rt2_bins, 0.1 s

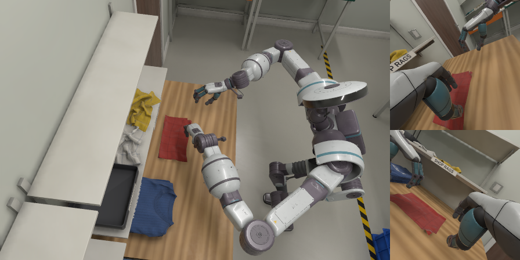R 702 -247 916, 46 11 -88, 86 21 47, 52, tips 21 21 153, 30 94 155, 5 94 154. L 727 22 906, 10 -16 -98, -53 83 -19, 52, tips 21 -22 153, 30 -94 155, 5 -94 155. Base. Camera 713 890 2194, 1 -59 -81, -99 -10 7

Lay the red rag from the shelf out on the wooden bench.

0 128 127 130 127 129 129 141 128 128 128 128 128 128 128 128 128 133 123 129 131 130 117 142 128 128 128 128 128 128 128 127 128 128 128 128
